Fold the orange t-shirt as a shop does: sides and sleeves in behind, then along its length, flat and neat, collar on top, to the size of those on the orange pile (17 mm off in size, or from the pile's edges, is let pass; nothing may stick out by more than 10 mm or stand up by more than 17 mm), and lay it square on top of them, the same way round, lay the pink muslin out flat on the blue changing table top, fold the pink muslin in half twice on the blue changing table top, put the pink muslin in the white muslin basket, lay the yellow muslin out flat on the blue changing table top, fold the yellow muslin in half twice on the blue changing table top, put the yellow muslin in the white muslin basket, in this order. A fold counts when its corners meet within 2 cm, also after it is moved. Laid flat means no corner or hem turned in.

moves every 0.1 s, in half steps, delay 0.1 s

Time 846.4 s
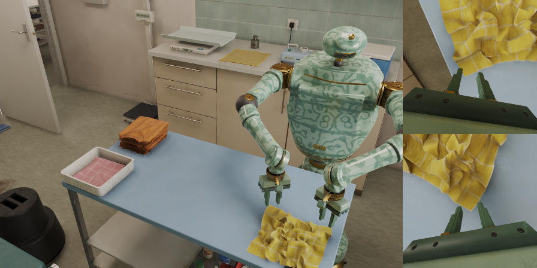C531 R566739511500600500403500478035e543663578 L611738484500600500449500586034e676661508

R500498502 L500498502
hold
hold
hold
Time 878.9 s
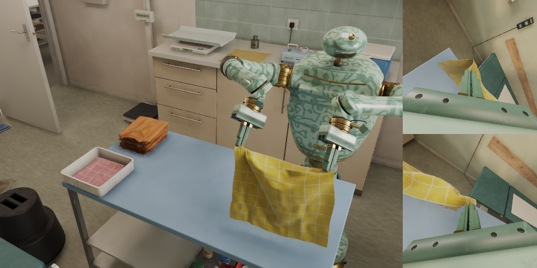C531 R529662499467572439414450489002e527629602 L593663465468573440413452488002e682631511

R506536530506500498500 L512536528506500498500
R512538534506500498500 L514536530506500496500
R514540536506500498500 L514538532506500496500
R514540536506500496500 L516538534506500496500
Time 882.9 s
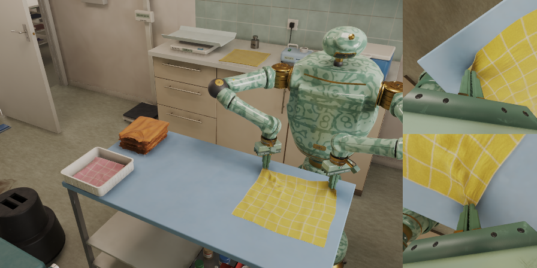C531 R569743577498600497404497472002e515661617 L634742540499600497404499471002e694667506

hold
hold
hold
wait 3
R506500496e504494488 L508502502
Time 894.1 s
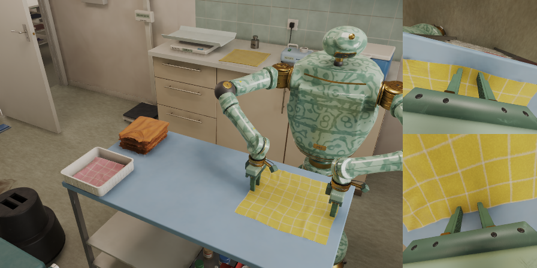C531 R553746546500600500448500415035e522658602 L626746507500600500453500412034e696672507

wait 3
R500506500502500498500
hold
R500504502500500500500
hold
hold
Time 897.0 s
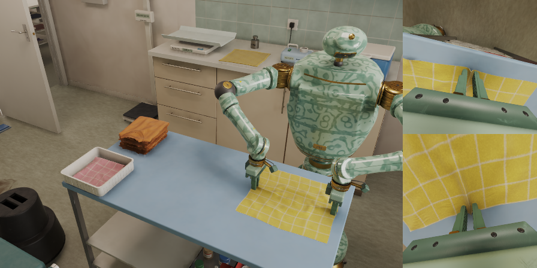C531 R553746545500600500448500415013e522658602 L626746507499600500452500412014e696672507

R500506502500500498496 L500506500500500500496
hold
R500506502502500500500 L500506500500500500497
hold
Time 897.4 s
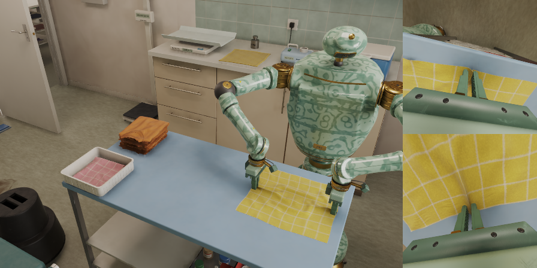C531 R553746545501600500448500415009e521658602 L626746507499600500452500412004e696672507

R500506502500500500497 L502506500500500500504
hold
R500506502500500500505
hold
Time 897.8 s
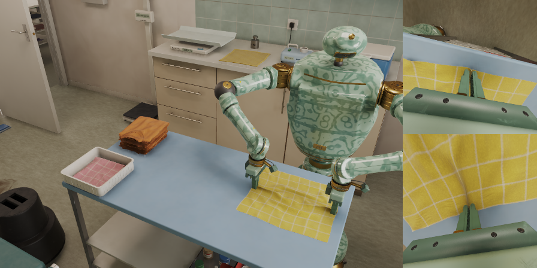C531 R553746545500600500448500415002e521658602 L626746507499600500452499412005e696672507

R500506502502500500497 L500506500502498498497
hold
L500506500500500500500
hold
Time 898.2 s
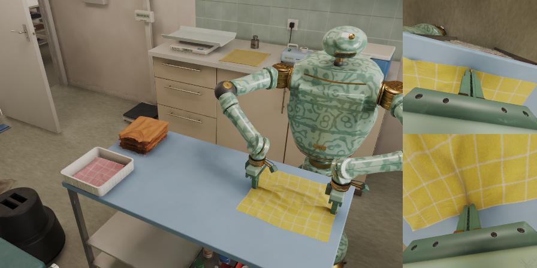C531 R553746546500600500448500415002e522658602 L626746507500600500453500412002e696672507

hold
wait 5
R500496502 L502496500
R500486500500498500500 L502486500
R500476500 L500474500
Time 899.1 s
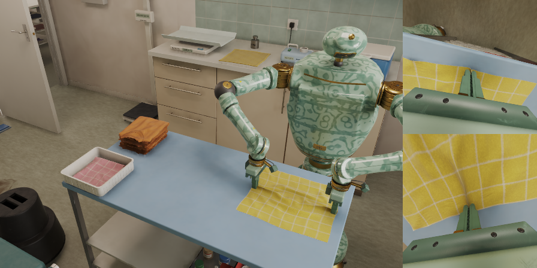C531 R553746546500600501448501415002e522658602 L626746507500600500452500412002e696672507

R500468500500498500500 L500468500
R500464500498496500500 L500466500
R500464498 L500464498
R498462498498498500500 L500462496498500500500
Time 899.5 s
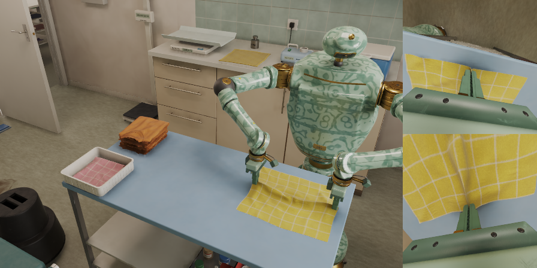C531 R553739545500600500450500413002e521654603 L626739507500600500453500412002e697669506

R498458496 L498458494
R498456494498498502500 L496456496498500500500
R496454492498496502500 L496454494498500502500
R494454492498496502500 L496454492498500502500
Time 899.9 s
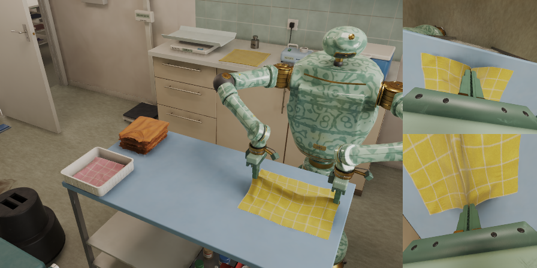C531 R553730544499600498451498413002e520649604 L626730505499600499453498412002e697664505

R494454490498498502500 L494452488498500502500
R494452488496500502500 L492452486496500502500
R492450486496500502500 L492452486494500502500
R490450484496500504500 L492450484494500502500
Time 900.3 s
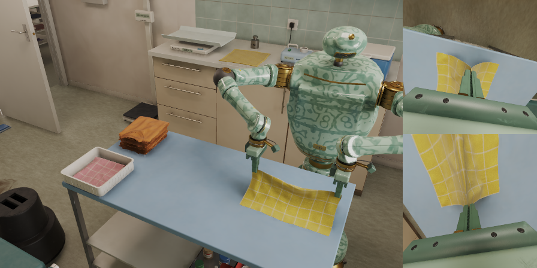C531 R551720542498600496452496412002e520644606 L624720503498600496453496412002e697659505

R490452480494500504500 L490452482494500502500
R490454478494500502500 L488454480494500504500
R488458478494498502500 L488456478494500504500
R486460478494500504500 L488460476494500502500
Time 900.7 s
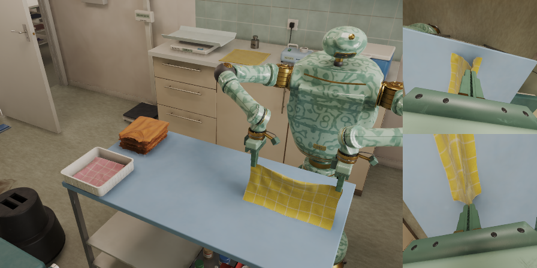C531 R549710537496600492452491412002e521639606 L622710498495600492453491412002e697653505

R486464476494500504500 L486464476494500502500
R486468474494500504500 L486468476494500502500
R486474474 L486474474496500504500
R486476474496500502500 L486476474496500504500
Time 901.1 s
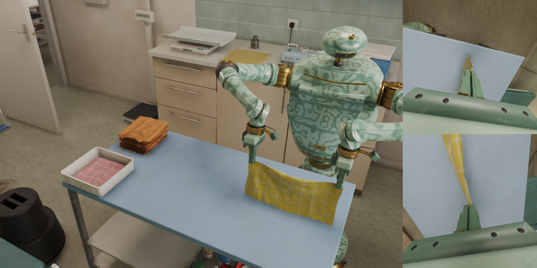C531 R546703532494599488453487413002e523636605 L619703493494599488453487413002e695648505

R486478474494500502500 L486478474494500504500
R486480474494500504500 L486480474494500502500
R486482476494500504500 L486484476496500502500
R488486478 L488486478496500502500
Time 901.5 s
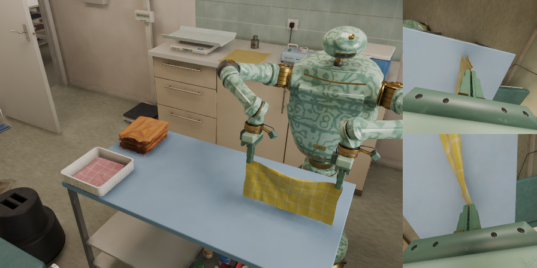C531 R543698526492599485453483413002e524634603 L616698487492599485453483413002e692646506

R490490482 L490488480496500502500
R494494490498500502500 L494492488
hold
hold
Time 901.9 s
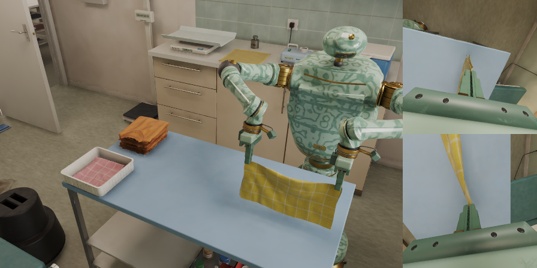C531 R541697523491598483453481414002e526634601 L614697484491598484453481414002e690645506

hold
hold
hold
hold
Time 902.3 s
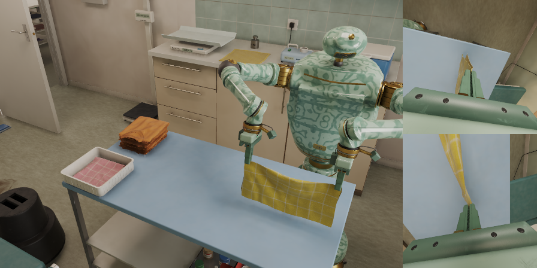C531 R541697523491598483453481414002e526634601 L614697484491598483453481414002e690645506

hold
hold
hold
hold
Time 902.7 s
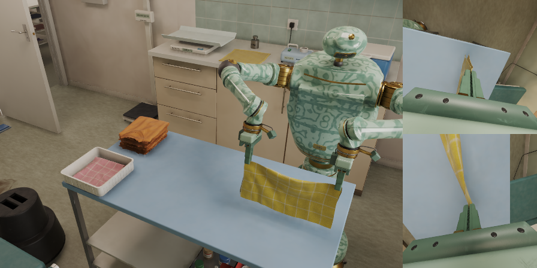C531 R541697523491598483453481414002e526634601 L614697484491598483453481414002e690645506

hold
hold
hold
hold
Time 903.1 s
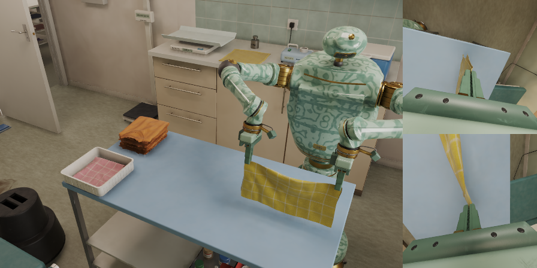C531 R541697523491598483453481414002e526634601 L614697484491598483453481414002e690645506

hold
hold
hold
hold
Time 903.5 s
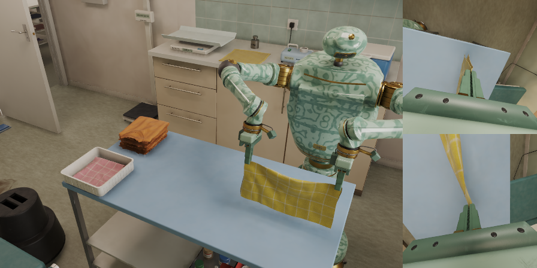C531 R541697523491598483453481414002e526634601 L614697484491598483453481414002e690645506

R504506504 L502506504
R506514506 L504514508
R506520510 L506520510
R506520510500500498500 L506522510
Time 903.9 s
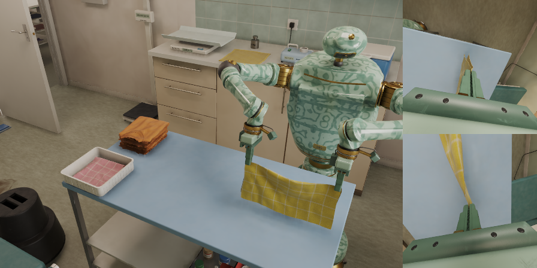C531 R542699524491598483453481414002e525634602 L614699485491598483453481414002e690646506

R508522512 L508524512
R508524514 L508524514
R510526516 L508524516
R510526518 L510526518
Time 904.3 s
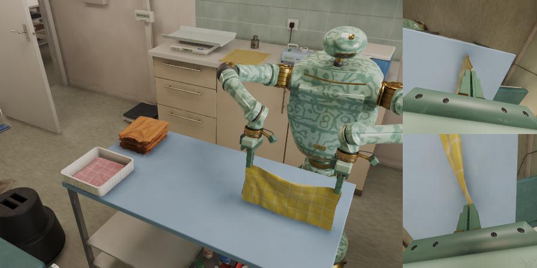C531 R543704526492598483453481414002e524637603 L616704487491598483453481414002e692649505

R512526520502500500500 L512526520502500500500
R512526522 L512528522
R514526524502500498500 L512528524502500498500
R514528526 L514528526502500498500
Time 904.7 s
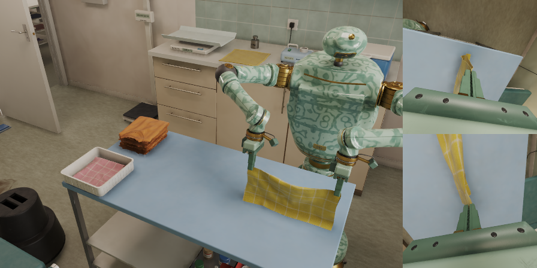C531 R545710530492598484453482413002e522639604 L618710491491598484453482413002e695653505

R514530528502500498500 L516530528
R516530530 L516530530502500500500
R516530528502500500500 L516530528
R516530528504500500500 L516532530504500498500
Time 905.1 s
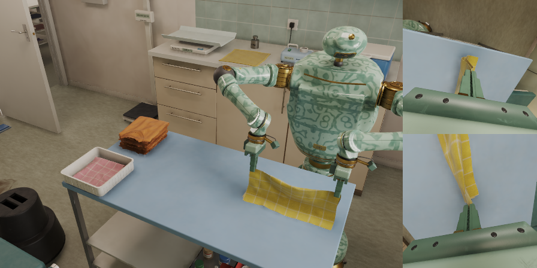C531 R549716536493599485453484413002e521642606 L621716497492599486453483413002e697656505

R516532530 L516532528
R516532530502500498500 L516532528
R516530530 L516530530502500500500e508510500
R516530530e496508504 L516530530502500498500e508512502
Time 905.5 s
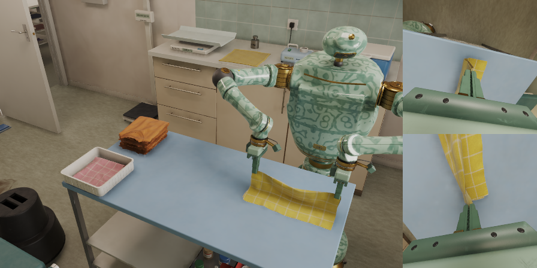C531 R552723542494599488453486413002e519645608 L624724503493599487453485413002e700660505

R516532530502500500500 L516530528502500498500e508516502
R516530528 L516530528e508518502
R516530530502500498500 L516532530502500500500e508518502
R516528528502500498500 L516530530502500498500
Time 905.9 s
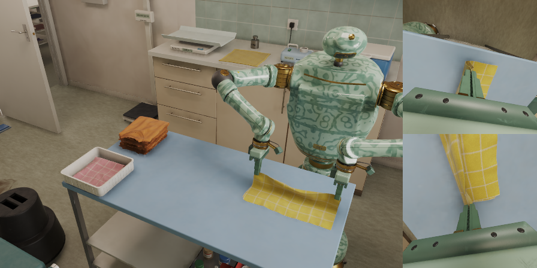C531 R556731549494599489453487413002e518648609 L628731510494599489453487413002e702664506

R516526528504500498500 L516526528502500498500
R516526528 L516526528504500498500
R514526528502500498500 L514526526
R514524526502498498500 L514524526502500498500
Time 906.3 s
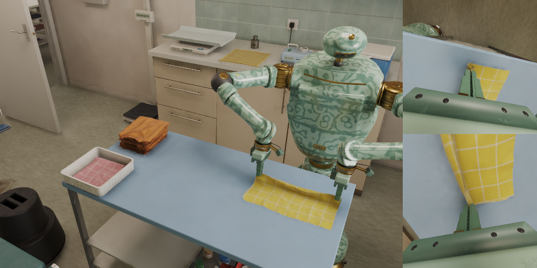C531 R558736554495599490453489413002e518651609 L631736515495599491453489412002e703667506

R514522526504500498500 L514522526502500498500
R514518524 L514520526
R514516524502500500500 L514518524502500500500
R512514524 L512514522502500500500
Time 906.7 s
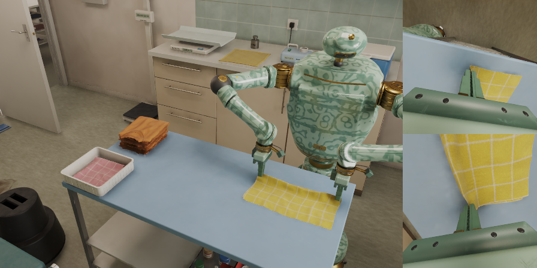C531 R562741560496600492453492412002e517654610 L634742521496600492453491412002e704671507

R512512524502500498500 L512512524
R512510522502500498500 L512510522502500498500
R510510520 L510508520
R508508516502500500500 L510508516
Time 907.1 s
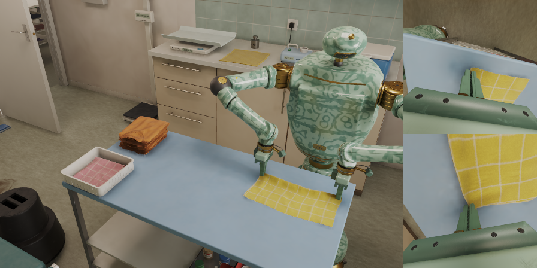C531 R564743564497600493453493412002e517655611 L636744525496600493453492412002e705672507

R506504510 L506504510
L502500504502500500500
hold
hold
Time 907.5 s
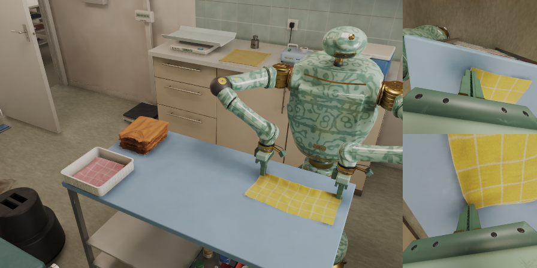C531 R565744566497600494453494412002e517656611 L637745527496600494453493412002e706673508

hold
R504500506 L504500506
R506500510 L506500512498500500500
R506500514 L508500514
R506498514 L506498512
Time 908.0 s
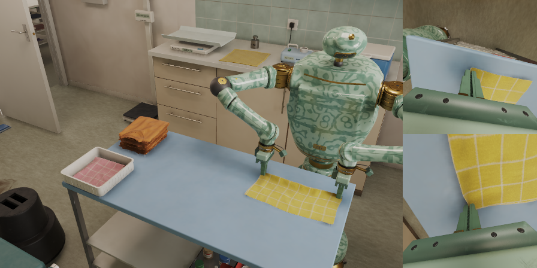C531 R565744567497600494453493412002e517656611 L638745528496600494453493412002e706673508

R508500514 L506498512
R508500512498500500512 L508500512500500500512
R508500512 L508500512
R506498512500500500514 L508500514500500500521
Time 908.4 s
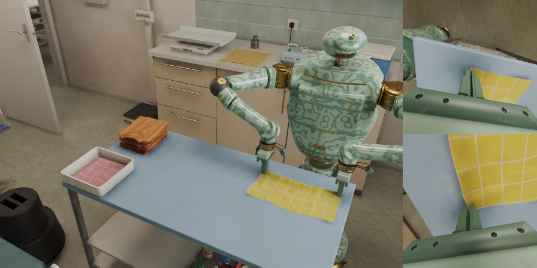C531 R567744569497600494453493412014e516657612 L639745530496600493453492412007e706674508

R506498514 L508500514
R508500516500500500512 L508500514500500498512
R510500516 L508498514
R508498514 L508496514
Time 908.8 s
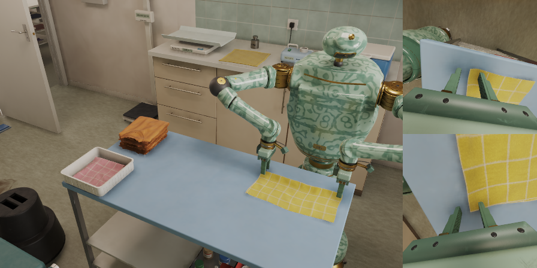C531 R568744572497600494453493412040e516657613 L641745533497600493453493412040e707674508

R506492512 L506490512
R506486510 L506486510
L504490506
hold
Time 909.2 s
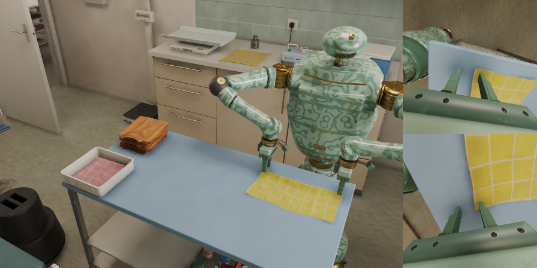C531 R569743575497600493453493412040e516657614 L642743536497600493453493412040e707674508

hold
hold
R504468502504512498500 L492468498504512498500e496472492
R510442502506524496500 L484440494508524498500
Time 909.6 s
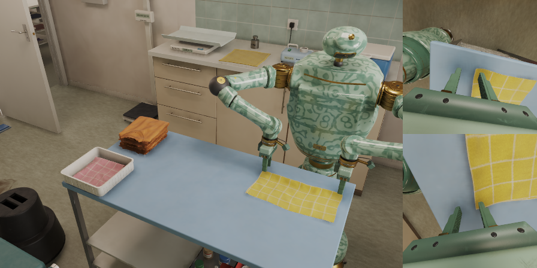C531 R570742575497600494452493413040e516657614 L642742536497600494452493413040e707674508

R514450498506530498500 L476446490506530498500
R518476492504532498500 L472472484504532498500
R520488486502532498500 L466484476504534498500
R524490482502534498500 L458486472504534498500
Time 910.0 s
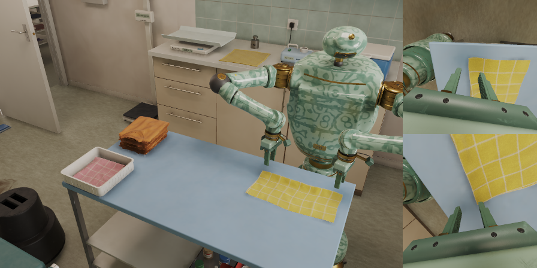C531 R573733574498600498433497425040e516653613 L637733533498600499433498425040e704666506

R528492480502534500500 L452488470504534498500
R528492476500534500500 L450490468504534500500
R530494474500532498500e518504464 L448492466504532500500
R532496474500532498500 L448492466502532500500
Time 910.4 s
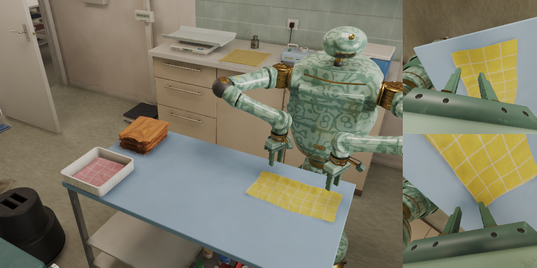C531 R578732569498600499417498444040e519655606 L627731526500600502417501445040e696663505

R532496474502534498500 L446494468502534500500
R530496474502534498500 L448496470504534500500
R528498474500532498500 L452498474504534500500
R526500476500532500500 L454498478504532500500
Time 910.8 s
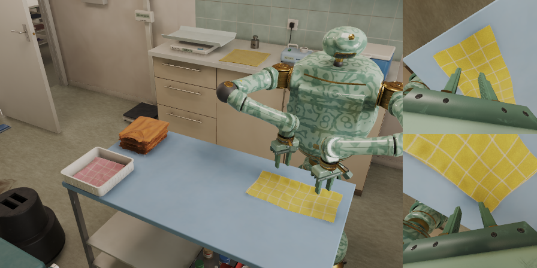C531 R585731563500600501406500467040e524657598 L615730519502600505406503467040e686660506

R524500474500534500500 L454498480506532500500
R522502472500534500500 L454500480508534502500
R520502468498532500500 L454502482508534502500
R520504468498532500500 L454504484506532502500
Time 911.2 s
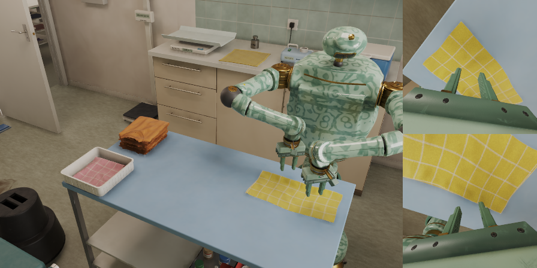C531 R590731557500600501400500491040e528660592 L606730515504599510401504491040e675660508

R518506468500534500500 L454506486506532502500
R518506468500534500500 L454506488508534502500
R518508468500532500500 L454508490508534502500
R516508468498532500500 L454510492506532502500
